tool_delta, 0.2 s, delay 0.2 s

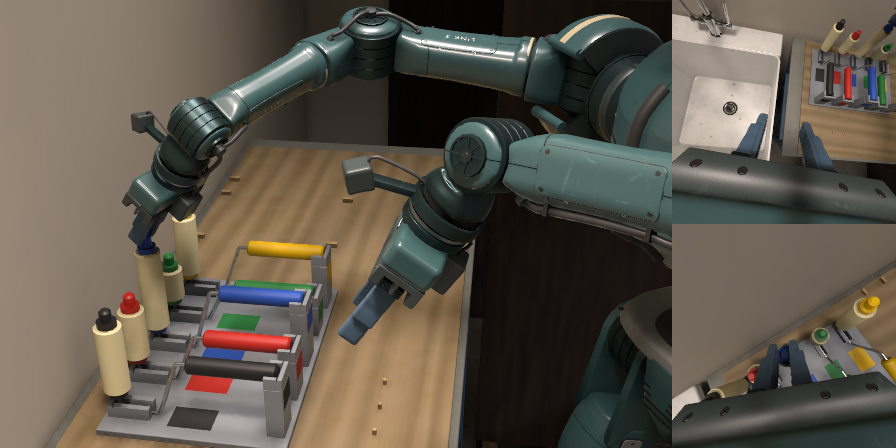R -277 594 1089, -48 83 28, 50 0 87, 15. L 14 483 714, -52 84 14, 27 0 96, 44. Base. Camera 807, -1 48 88, 100 2 0

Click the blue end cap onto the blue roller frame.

R491501515499498499485 L501500501500500500500 B500500500
